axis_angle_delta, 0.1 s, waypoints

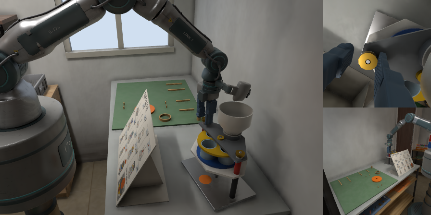R 702 30 223, 0 0 -100, 31 -95 0, 39. Base. Camera 416 -740 733, 12 87 -49, 99 -14 -1

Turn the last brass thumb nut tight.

position: 0.0 0.1 0.0; rotation: 0.00 0.04 1.00 2.2
base: 0.0 0.0 0.0
